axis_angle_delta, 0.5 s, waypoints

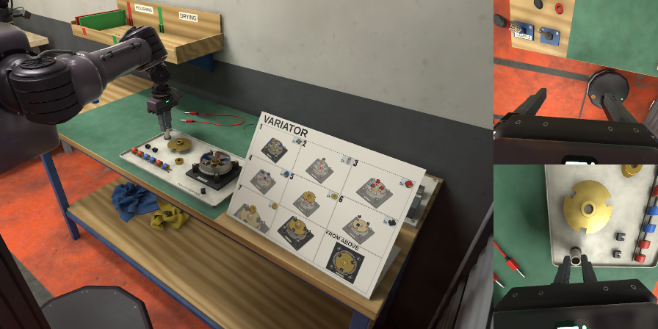R 583 11 54, 0 0 -100, -100 0 0, 20. L 360 453 280, 0 0 -100, 0 -100 0, 110. Base. Camera -254 -843 661, 71 43 -56, 52 -86 0

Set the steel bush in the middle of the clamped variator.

right position: -0.1 -0.4 1.8; rotation: -0.14 0.15 0.98 0.5; gripper: 0.0
left position: 0.0 0.0 0.0
base: 0.0 0.0 0.0
